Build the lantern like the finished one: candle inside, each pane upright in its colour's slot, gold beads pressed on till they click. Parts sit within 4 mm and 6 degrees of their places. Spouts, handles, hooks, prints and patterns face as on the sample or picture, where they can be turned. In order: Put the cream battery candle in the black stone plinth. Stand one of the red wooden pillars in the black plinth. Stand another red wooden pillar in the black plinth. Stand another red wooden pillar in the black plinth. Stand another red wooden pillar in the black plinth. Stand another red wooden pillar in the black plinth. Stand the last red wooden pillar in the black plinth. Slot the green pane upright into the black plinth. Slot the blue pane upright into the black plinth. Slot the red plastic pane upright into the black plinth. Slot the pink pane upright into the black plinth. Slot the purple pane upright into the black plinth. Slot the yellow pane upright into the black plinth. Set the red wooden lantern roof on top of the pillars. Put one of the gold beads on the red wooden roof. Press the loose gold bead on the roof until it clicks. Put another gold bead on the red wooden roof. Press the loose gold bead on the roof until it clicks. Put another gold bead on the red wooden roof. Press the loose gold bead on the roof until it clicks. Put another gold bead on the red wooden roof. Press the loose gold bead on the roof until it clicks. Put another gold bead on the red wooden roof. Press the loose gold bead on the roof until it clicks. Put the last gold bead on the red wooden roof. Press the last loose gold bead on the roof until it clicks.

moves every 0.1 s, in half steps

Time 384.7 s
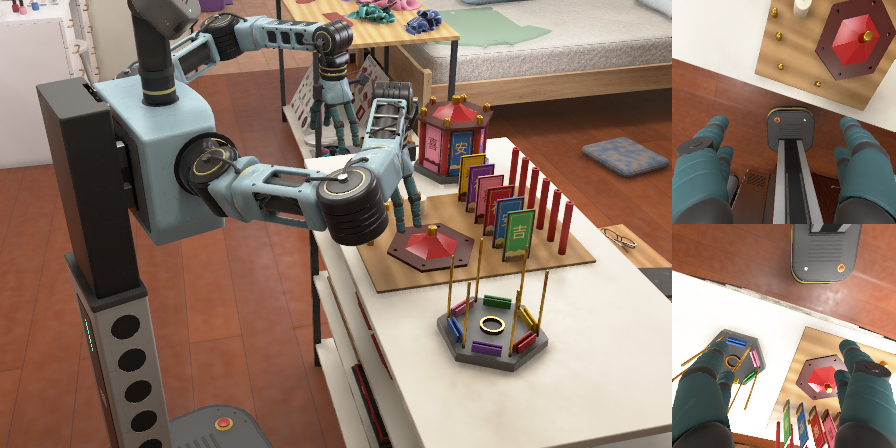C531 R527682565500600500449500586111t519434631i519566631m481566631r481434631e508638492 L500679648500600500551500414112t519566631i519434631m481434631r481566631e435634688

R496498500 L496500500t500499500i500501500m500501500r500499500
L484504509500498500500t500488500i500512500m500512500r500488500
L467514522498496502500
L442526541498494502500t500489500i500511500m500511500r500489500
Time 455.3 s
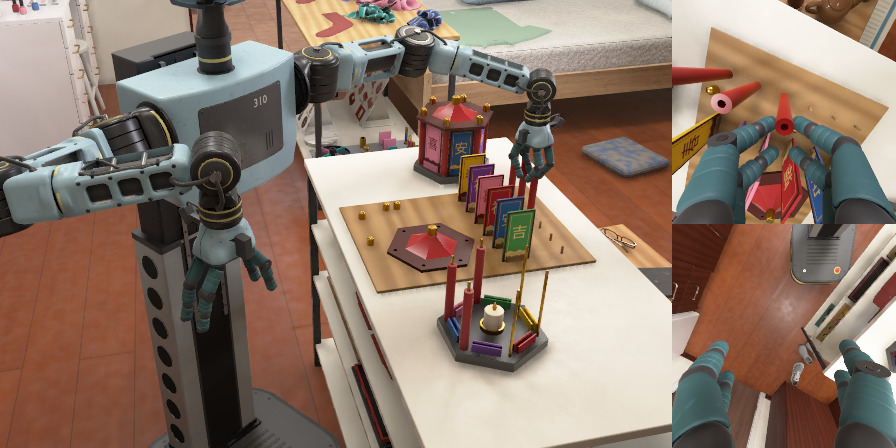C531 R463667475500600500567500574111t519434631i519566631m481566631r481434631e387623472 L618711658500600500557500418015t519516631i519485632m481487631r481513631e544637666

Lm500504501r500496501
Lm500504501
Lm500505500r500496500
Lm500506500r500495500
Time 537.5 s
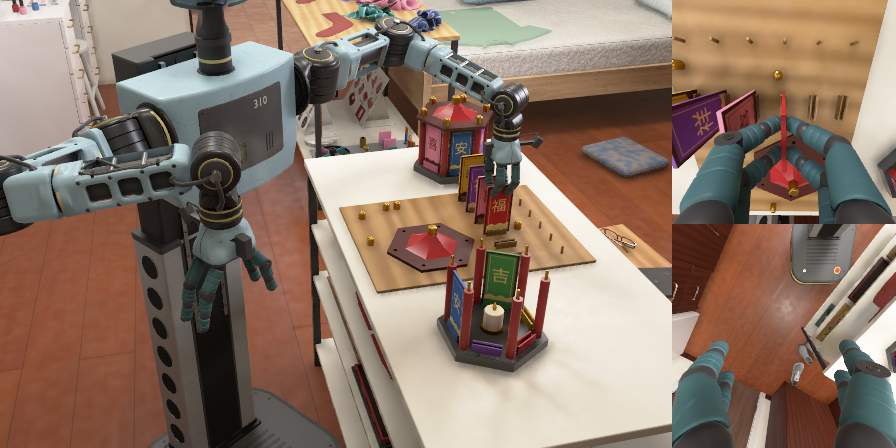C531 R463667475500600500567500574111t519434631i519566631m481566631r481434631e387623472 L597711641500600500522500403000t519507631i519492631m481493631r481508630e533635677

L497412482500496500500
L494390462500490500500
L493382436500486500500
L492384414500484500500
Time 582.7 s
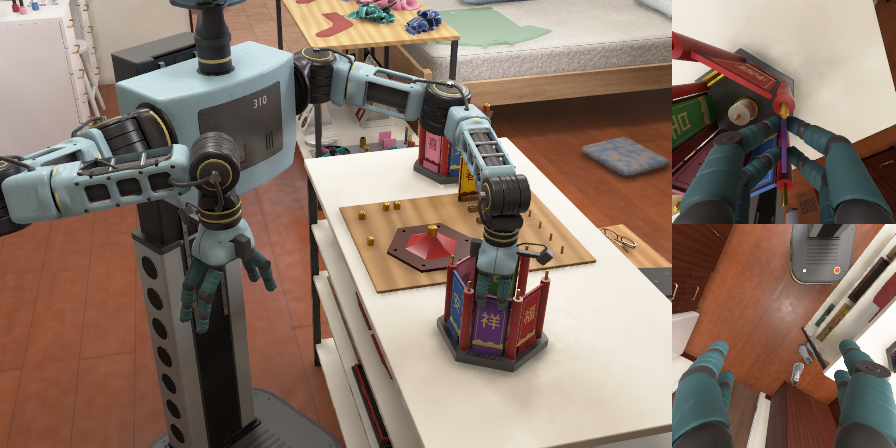C531 R463667475500600500567500574111t519434631i519566631m481566631r481434631e387623472 L573709528500600500468500405001t519509631i519491631m481492631r481509630e555645602

Lt500504500i500496500m500496500r500504500
Lt500504499i500496499m500496499
Lt500503500r500503500
Lt500502500i500497500m500497500r500501500
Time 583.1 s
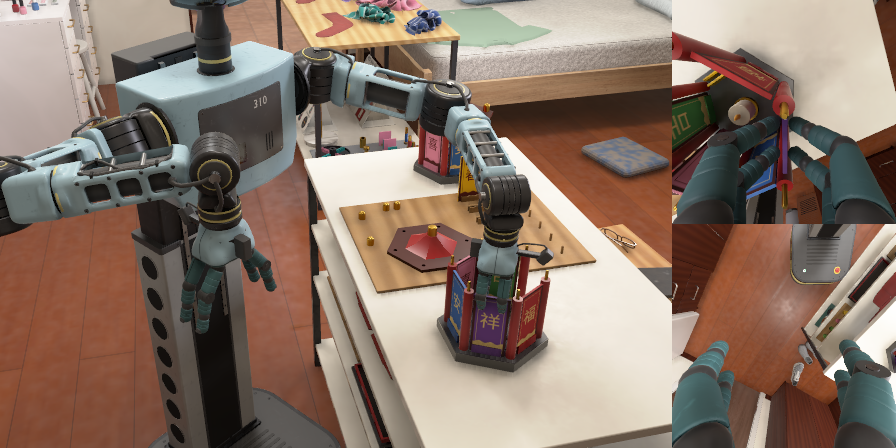C531 R463667475500600500567500574111t519434631i519566631m481566631r481434631e387623472 L573709528500600500468500405009t519513631i519487630m481488631r481513630e555645602

Lt500502500m500497500r500501500
Lr500501501
hold
L500486502t500501501r500501501
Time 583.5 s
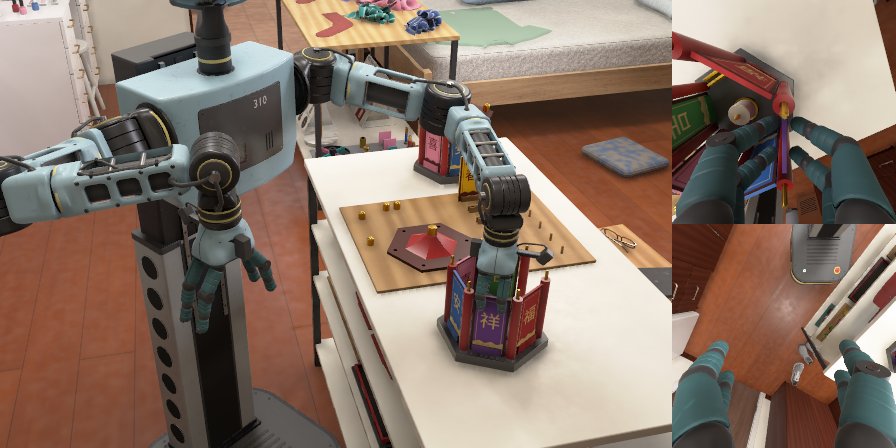C531 R463667475500600500567500574111t519434631i519566631m481566631r481434631e387623472 L573709528500600500468500405012t519514630i519486631m481486631r481514631e556645602

L500462502
L501434514500498500500
L502410536500494500500
L505412568500490500500
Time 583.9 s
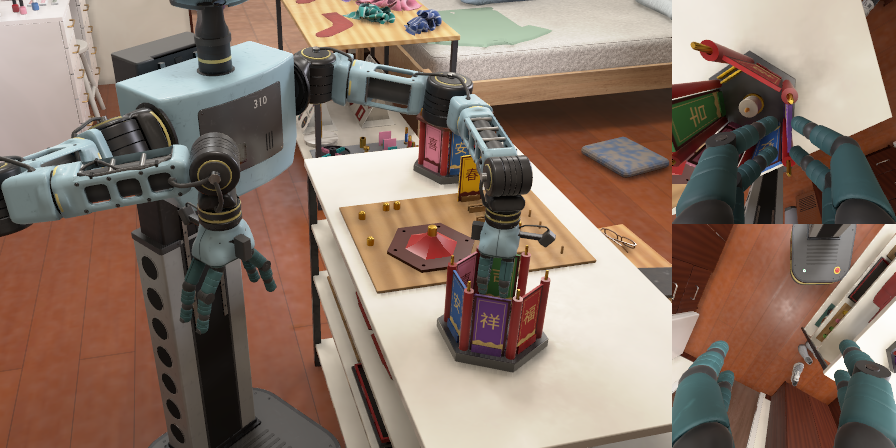C531 R463667475500600500567500574111t519434631i519566631m481566631r481434631e387623472 L573699530500600500470500405013t519515631i519486631m481485631r481514631e557642604

L509432604500488500500
L512458630502486500500
L515482645502486502500
L515494651502484502500
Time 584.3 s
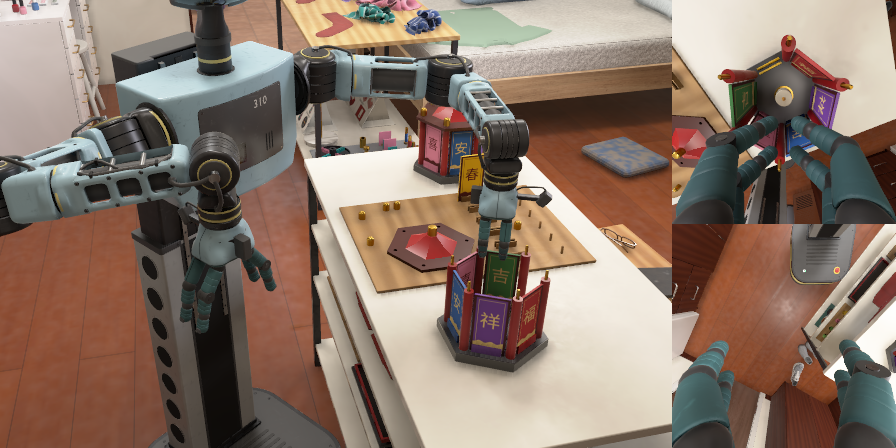C531 R463667475500600500567500574111t519434631i519566631m481566631r481434631e387623472 L575692549500600500477500403013t519515631i519486631m481485631r481514631e559638622

L515504653502484502500
L513506654502484500500
L513508654502484500500
L513508654502486502500
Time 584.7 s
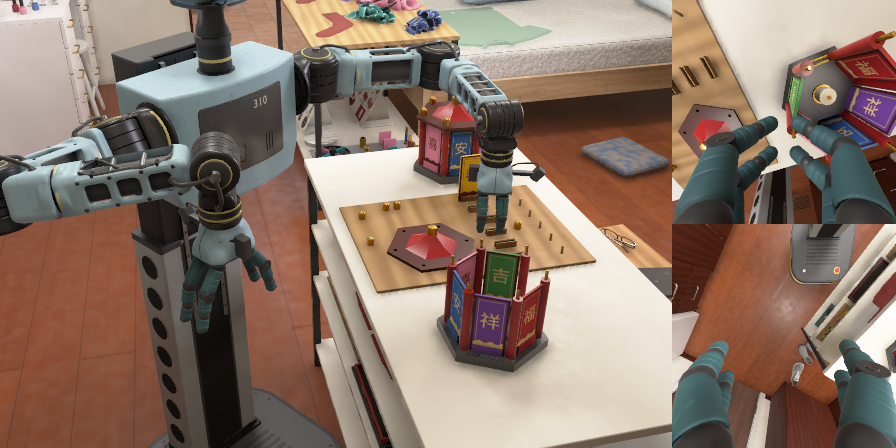C531 R463667475500600500567500574111t519434631i519566631m481566631r481434631e387623472 L578693573501600500486500401013t519515631i519486631m481485631r481514631e556638644

L513510654500486502500
L513510654500486502500
L513510654502484500500
L513508654502484500500
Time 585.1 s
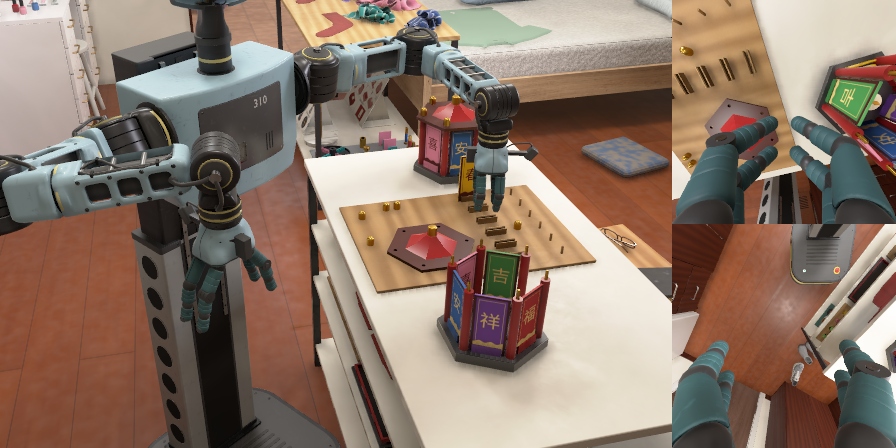C531 R463667475500600500567500574111t519434631i519566631m481566631r481434631e387623472 L580695597500600500494500400013t519515631i519486631m481485631r481514631e546636663

L513508652502484500500
L513508652502486500500
L513508652502486500500e423490568
L513508652502486500500
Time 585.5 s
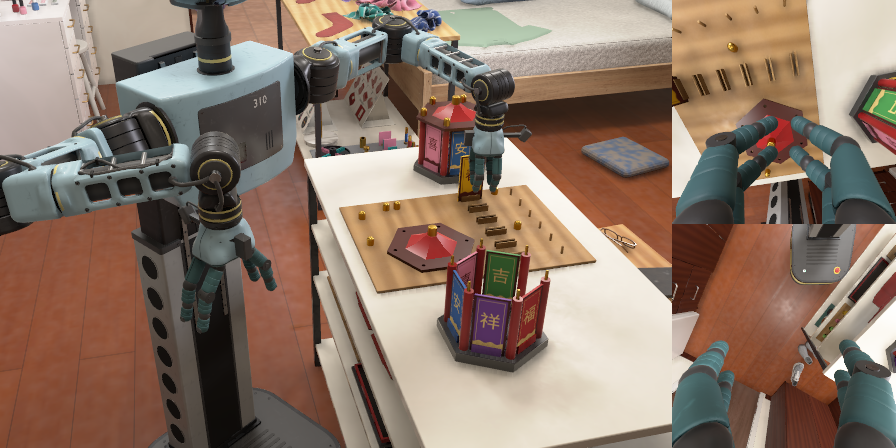C531 R463667475500600500567500574111t519434631i519566631m481566631r481434631e387623472 L582696621500600500502500400013t519515631i519486631m481485631r481514631e533633677

L513508650500484500500
L513508650500484500500
L513508650500484500500
L513508652502486500500
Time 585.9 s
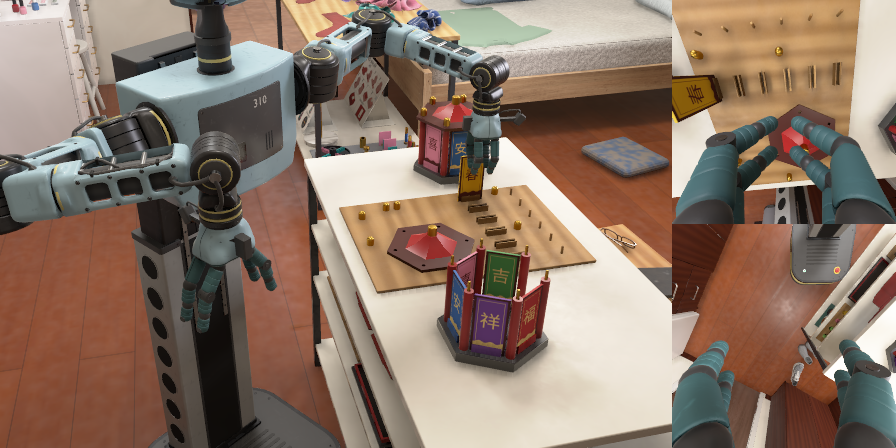C531 R463667475500600500567500574111t519434631i519566631m481566631r481434631e387623472 L585698645500600499510499401013t519515631i519486631m481485631r481514631e521632684

L513508650502486500500e455496520
L513508648502486500500e463502516
L513512648502484500500e471502511
L510516636e482502507
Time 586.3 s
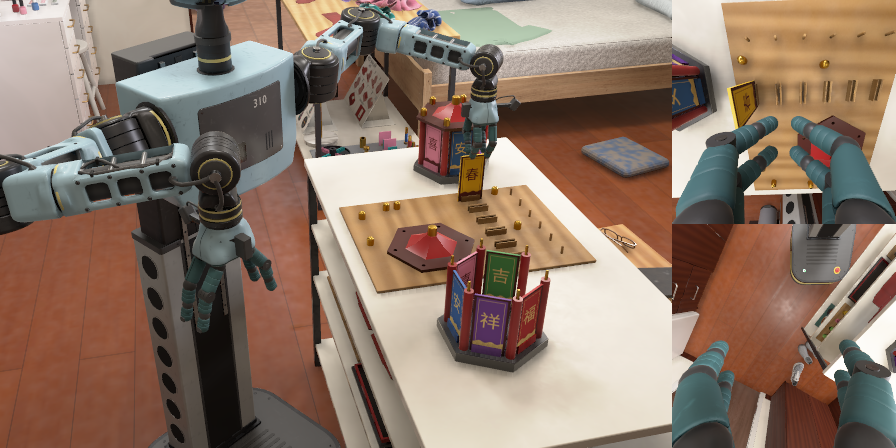C531 R463667475500600500567500574111t519434631i519566631m481566631r481434631e387623472 L587699668499600499518499402013t519515631i519486631m481485631r481514631e515632687

L510520618502492498500e490506504
L506522586502496498500e498508502
L505522556e500506500
L501520530e506502498
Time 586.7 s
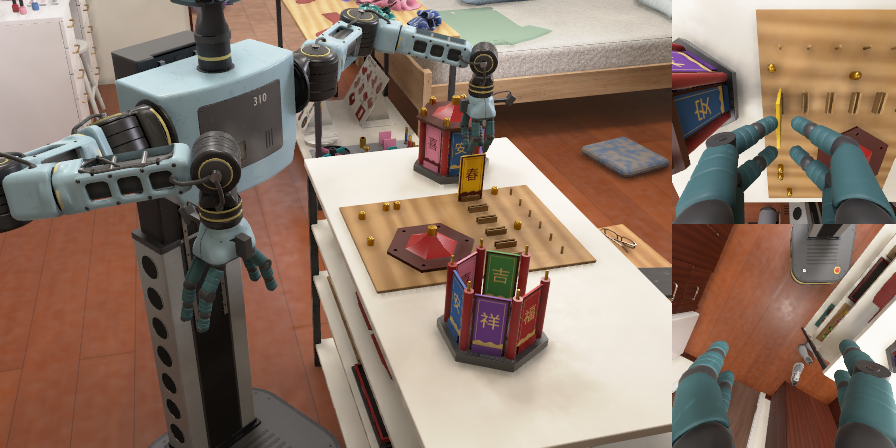C531 R463667475500600500567500574111t519434631i519566631m481566631r481434631e387622472 L589703682500600500521500402013t519515631i519486631m481485631r481514631e514632687

L501514512
L498508504
hold
hold
hold
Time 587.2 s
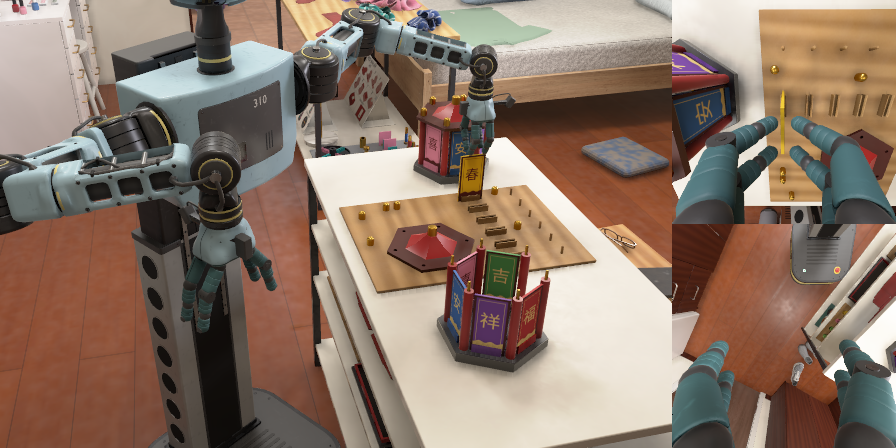C531 R463667475500600500567500574111t519434631i519566631m481566631r481434631e387623472 L589705683500600500521500402013t519515631i519486631m481485631r481514631e514633687

hold
hold
L496498498
hold
L496498498
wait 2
L494516502500498500500
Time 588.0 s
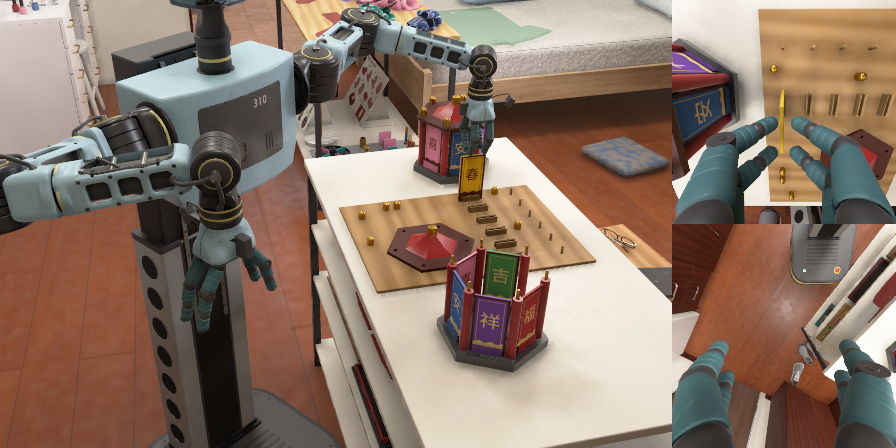C531 R463667475500600500567500574111t519434631i519566631m481566631r481434631e387623472 L589705683500600500521500402013t519515631i519486631m481485631r481514631e514632687

L490532504
L490540504
L492536502
L496526500
